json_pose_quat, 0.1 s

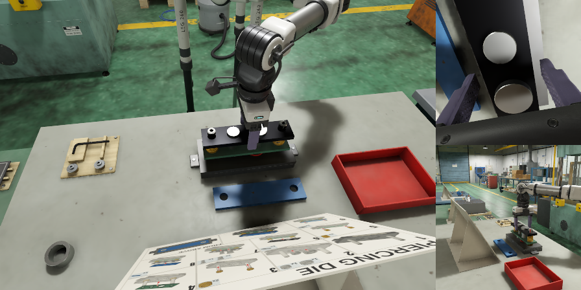R 769 -29 105, 0 1 -100, -100 1 0, 74. Base. Camera 1161 -161 568, -61 9 -78, 15 99 -1
{"arm": {"position": [0.769, -0.029, 0.105], "rotation": [0.002, -0.705, 0.709, 0.003], "gripper": 0.074}, "base": [0.000, 0.000, 0.000]}

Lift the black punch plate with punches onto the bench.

{"arm": {"position": [0.768, -0.030, 0.103]}}
